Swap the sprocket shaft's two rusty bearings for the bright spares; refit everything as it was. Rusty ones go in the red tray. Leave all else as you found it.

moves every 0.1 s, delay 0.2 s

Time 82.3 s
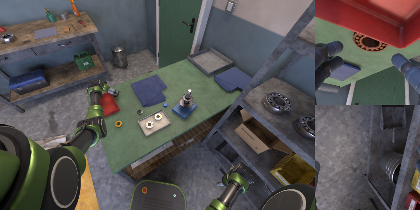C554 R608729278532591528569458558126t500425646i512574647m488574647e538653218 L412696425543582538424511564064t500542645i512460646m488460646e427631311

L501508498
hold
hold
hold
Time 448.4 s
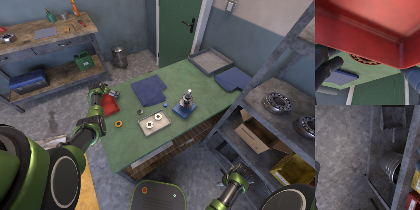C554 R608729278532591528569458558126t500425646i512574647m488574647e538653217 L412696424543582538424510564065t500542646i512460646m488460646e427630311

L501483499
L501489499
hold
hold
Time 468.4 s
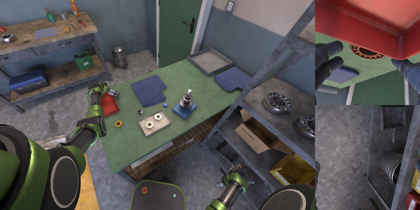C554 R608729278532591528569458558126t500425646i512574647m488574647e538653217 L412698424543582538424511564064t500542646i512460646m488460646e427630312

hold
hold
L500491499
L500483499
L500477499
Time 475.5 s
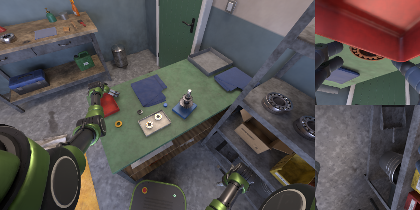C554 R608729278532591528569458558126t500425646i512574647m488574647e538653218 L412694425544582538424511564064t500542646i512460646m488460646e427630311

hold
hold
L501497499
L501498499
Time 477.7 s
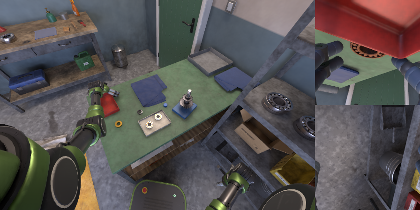C554 R608729278532591528569458558126t500425646i512574647m488574647e538653217 L412694425543582538424511564064t500542646i512460646m488460646e427631311

hold
hold
hold
L500505499
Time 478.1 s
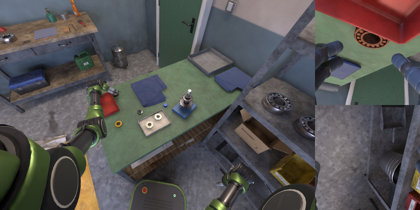C554 R608729278532591528569458558126t500425646i512574647m488574647e538653218 L412691425543582538424511564064t500542646i512460646m488460646e428631310

L500511499
L500516499
L500516499
L501514499
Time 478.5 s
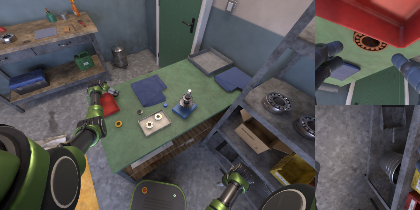C554 R608729278532591528569458558126t500425646i512574647m488574647e538653218 L412695425543582538424511564064t500542646i512460646m488460646e427631311

L501512499
hold
hold
hold
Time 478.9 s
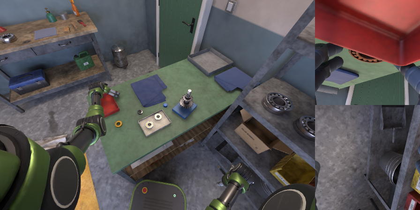C554 R608729278532591528569458558126t500425646i512574647m488574647e538653218 L412699425544582538424511564064t500542646i512460646m488460646e427629312

hold
L500491499
L500483499
L500477499
L501478498
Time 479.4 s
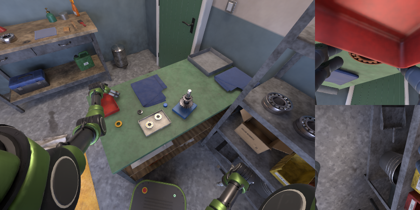C554 R608729278532591528569458558126t500425646i512574647m488574647e538653217 L412697425543582538424511564064t500542646i512460646m488460646e427630312

L501484498
hold
hold
hold
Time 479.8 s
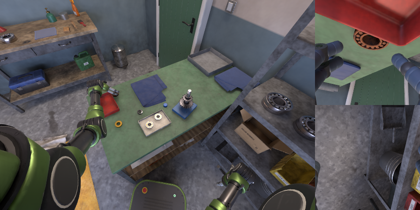C554 R608729278532591528569458558126t500425646i512574647m488574647e538653218 L412691425543582538424511564064t500542646i512460646m488460646e428631311

L500498499
hold
L500501499
L500508499500501501500
L500513499
L500516499
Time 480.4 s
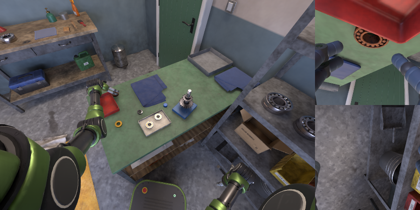C554 R608729278532591528569458558126t500425646i512574647m488574647e538653218 L412692425543582538424511564064t500542646i512460646m488460646e427631311

L500515499501500500500
L500513498
L500509498
hold
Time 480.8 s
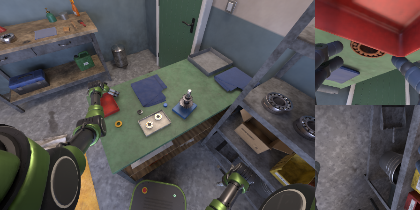C554 R608729278532591528569458558126t500425646i512574647m488574647e538653217 L412697425543582538424511564064t500542646i512460646m488460646e427630312

hold
L501500499
hold
hold
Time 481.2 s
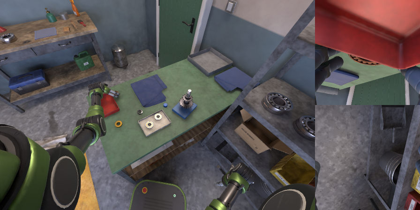C554 R608729278532591528569458558126t500425646i512574647m488574647e538653218 L412699425543582538424510564065t500542646i512460646m488460646e427630312

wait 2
L500491499
L500483499
L500477499
L501477498
L501483499
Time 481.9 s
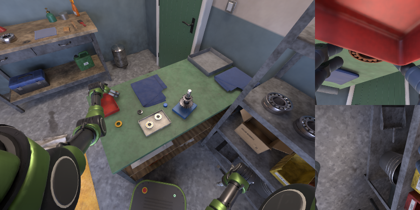C554 R608729278532591528569458558126t500425646i512574647m488574647e538653217 L412696425543582538424510564065t500542646i512460646m488460646e427631311

hold
hold
hold
hold
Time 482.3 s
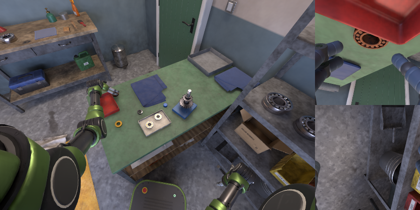C554 R608729278532591528569458558126t500425646i512574647m488574647e538653218 L412691425543582538424510564065t500542646i512460646m488460646e427631310

L501505499
L501511499
L501515499
L501516499
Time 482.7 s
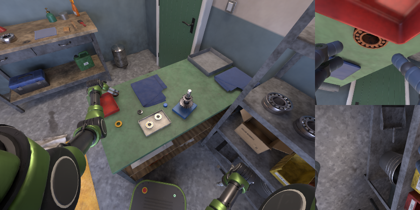C554 R608729278532591528569458558126t500425646i512574647m488574647e538653218 L412693425543582538424510564065t500542646i512460646m488460646e427631311

L500514499
L500511498
L500507499
hold
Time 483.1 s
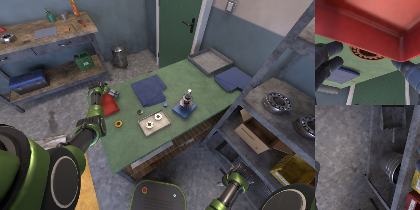C554 R608729278532591528569458558126t500425646i512574647m488574647e538653217 L412698425543582538424510564065t500542646i512460646m488460646e427630312

hold
hold
hold
L501491499
L501483499
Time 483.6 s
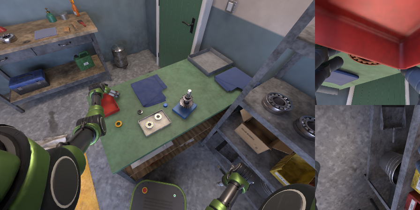C554 R608729278532591528569458558126t500425646i512574647m488574647e538653218 L412699425543582538424510564064t500542646i512460646m488460646e427630312

L501477499
L501477498
L500483498
L500490499
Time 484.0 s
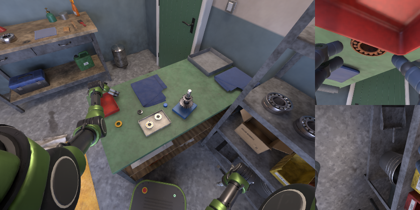C554 R608729278532591528569458558126t500425646i512574647m488574647e538653218 L413693425543582538424510564065t500542646i512460646m488460646e428631311

hold
hold
hold
L500505499
L500511498499500500500
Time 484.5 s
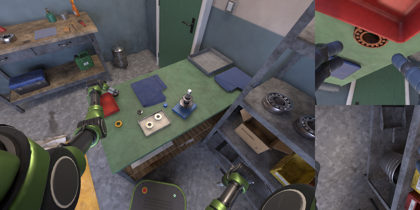C554 R608729278532591528569458558126t500425646i512574647m488574647e538653218 L412691425543582538424510564065t500542646i512460646m488460646e428631310

L500516498
L500516499
L501514499
L501511499
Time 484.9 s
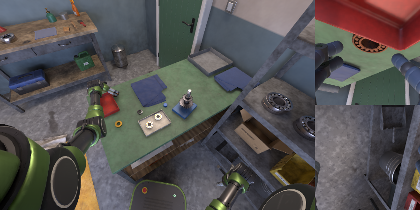C554 R608729278532591528569458558126t500425646i512574647m488574647e538653218 L412696425543582537424511564065t500542646i512460646m488460646e427630312

hold
hold
L500500499
hold
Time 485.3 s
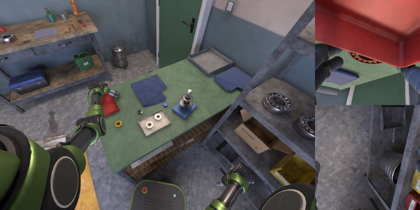C554 R608729278532591528569458558126t500425646i512574647m488574647e538653218 L412699425543582537424511564064t500542646i512460646m488460646e427629313

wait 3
L500491499
L501483499
L501477499
L501477498
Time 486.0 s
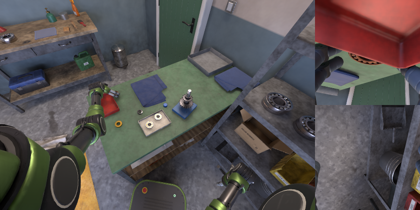C554 R608729278532591528569458558126t500425646i512574647m488574647e538653217 L412697425543582537424511564064t500542646i512460646m488460646e427630312

L501484498
L500490499
hold
hold
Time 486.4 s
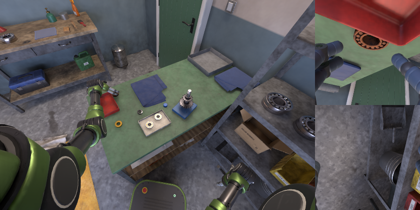C554 R608729278532591528569458558126t500425646i512574647m488574647e538653218 L412691424543582537424511564064t500542646i512460646m488460646e427631311

hold
hold
L501505499
L501511499
L501516499
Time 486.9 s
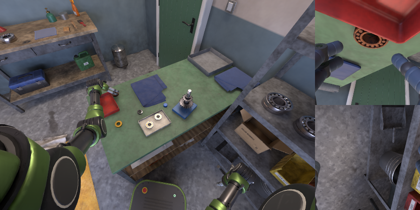C554 R608729278532591528569458558126t500425646i512574647m488574647e538653218 L412691425543582537424511564064t500542646i512460646m488460646e427631311

L500517498
L500515498
L500511498
L501506499
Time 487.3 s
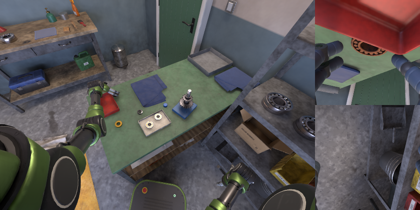C554 R608729278532591528569458558126t500425646i512574647m488574647e538653217 L412697424543582537424511564064t500542646i512460646m488460646e427630312

hold
L501500499
hold
hold
